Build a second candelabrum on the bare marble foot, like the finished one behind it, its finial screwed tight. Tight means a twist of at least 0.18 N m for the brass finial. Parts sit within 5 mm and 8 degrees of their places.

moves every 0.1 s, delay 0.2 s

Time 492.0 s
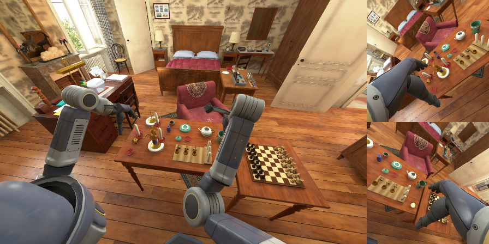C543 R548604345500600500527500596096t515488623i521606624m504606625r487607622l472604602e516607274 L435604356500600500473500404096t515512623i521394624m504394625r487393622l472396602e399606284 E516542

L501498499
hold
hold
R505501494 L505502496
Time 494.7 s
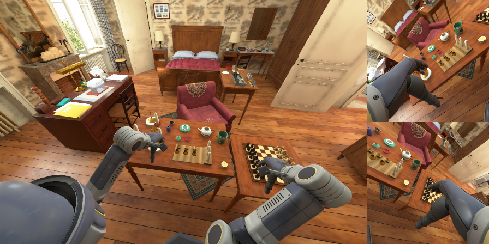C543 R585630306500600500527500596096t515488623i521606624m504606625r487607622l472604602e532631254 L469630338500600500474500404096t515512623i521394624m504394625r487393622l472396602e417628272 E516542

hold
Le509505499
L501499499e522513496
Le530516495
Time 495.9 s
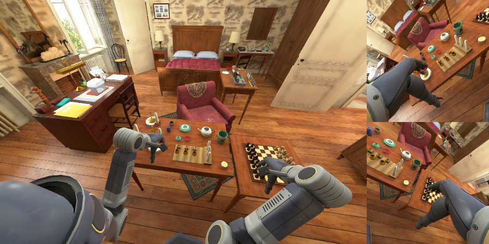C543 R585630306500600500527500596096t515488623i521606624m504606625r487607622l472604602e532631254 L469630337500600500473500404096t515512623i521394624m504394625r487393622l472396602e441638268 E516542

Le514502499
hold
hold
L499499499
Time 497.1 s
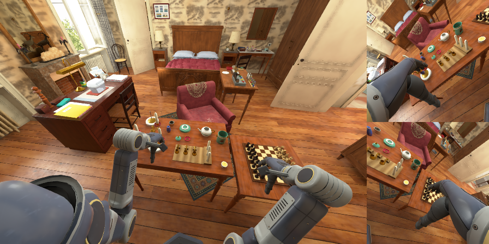C543 R585630306500600500527500596096t515488623i521606624m504606625r487607622l472604602e546637247 L469630337500600500474500404096t515512623i521394624m504394625r487393622l472396602e446639268 E516542

Re515504492
Re514503492
Re513502493
hold
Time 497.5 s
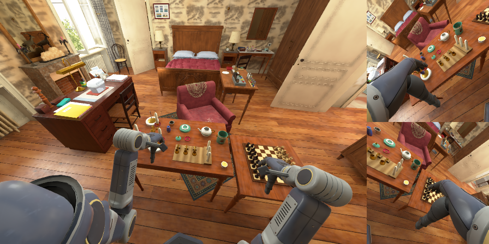C543 R585630306500600500527500596096t515488623i521606624m504606625r487607622l472604602e553639243 L469630337500600500474500404096t515512623i521394624m504394625r487393622l472396602e447639268 E516542

hold
hold
hold
B500502500
B501506499
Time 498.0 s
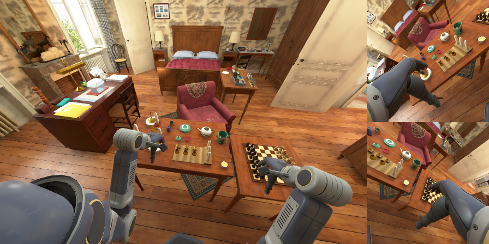C543 R585630306500600500527500596096t515488623i521606624m504606625r487607622l472604602e554639242 L469630337500600500474500404096t515512623i521394624m504394625r487393622l472396602e447639268 E516542

B502511499
B503514499
B503518499
B503521498
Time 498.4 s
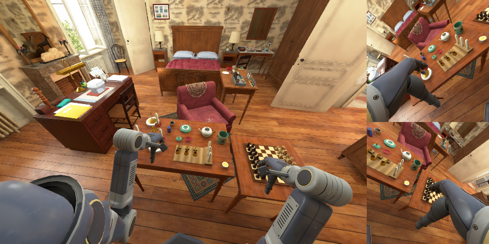C543 R585630306500600500527500596096t515488623i521606624m504606625r487607622l472604602e553639242 L469630338500600500474500404096t515512623i521394624m504394625r487393622l472396602e446639268 E516542

B504525498
B505528498
B505532497
B506535497
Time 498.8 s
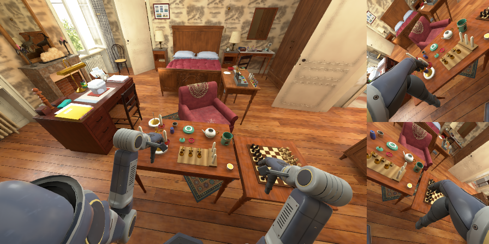C543 R585630306500600500527500596096t515488623i521606624m504606625r487607622l472604602e554639242 L469630338500600500474500404096t515512623i521394624m504394625r487393622l472396602e446639268 E516542

B506538497
B507541497
B507544496
B508547496
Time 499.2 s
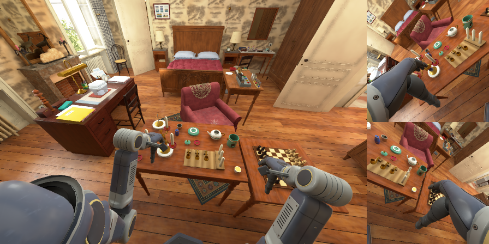C543 R585630306500600500527500596096t515488623i521606624m504606625r487607622l472604602e554639242 L469630338500600500474500404096t515512623i521394624m504394625r487393622l472396602e446639268 E516542

B508550496
B509553495
B509555495
B509557495
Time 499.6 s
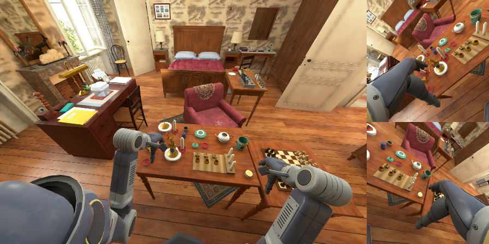C543 R585630306500600500527500596096t515488623i521606624m504606625r487607622l472604602e554639242 L469630338500600500474500404096t515512623i521394624m504394625r487393622l472396602e446639268 E516542

B510559495
B510561495
B510562495
B511564495
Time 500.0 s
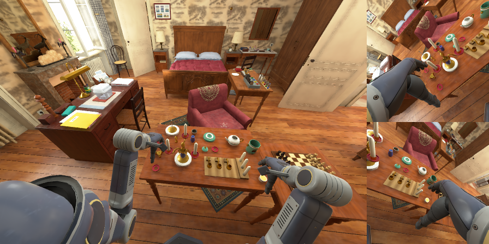C543 R585630306500600500527500596096t515488623i521606624m504606625r487607622l472604602e554639242 L469630338500600500474500404096t515512623i521394624m504394625r487393622l472396602e446639268 E516542

B511565494
B511566494
B511567494
B512568495
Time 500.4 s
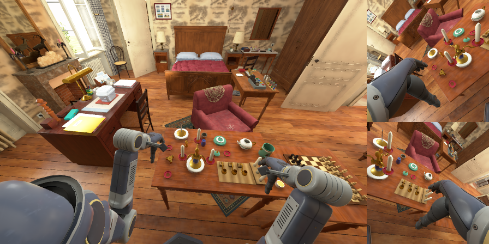C543 R585630306500600500527500596096t515488623i521606624m504606625r487607622l472604602e554639242 L469630337500600500474500404096t515512623i521394624m504394625r487393622l472396602e446639268 E516542

B512568495
B512568494
B511568494
B511568494
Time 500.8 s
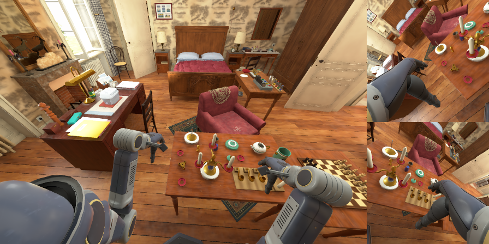C543 R585630306500600500527500596096t515488623i521606624m504606625r487607622l472604602e554639242 L469630338500600500474500404096t515512623i521394624m504394625r487393622l472396602e447639268 E516542

B511568494
B511567494
B511566495
B511566495
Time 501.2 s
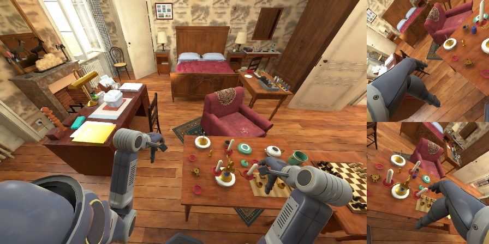C543 R585630306500600500527500596096t515488623i521606624m504606625r487607622l472604602e554639242 L469630337500600500474500404096t515512623i521394624m504394625r487393622l472396602e447639268 E516542

B511565494
B511563494
B510560495
B510559495
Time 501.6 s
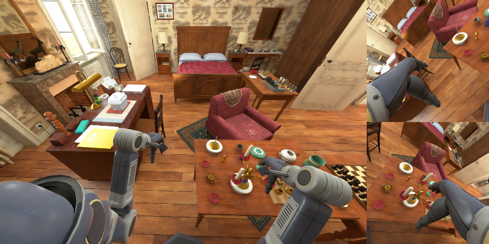C543 R585630306500600500527500596096t515488623i521606624m504606625r487607622l472604602e555639242 L469630337500600500474500404096t515512623i521394624m504394625r487393622l472396602e447639268 E516542

B509557495
R501500498 B509555495
B509552496
B509550496
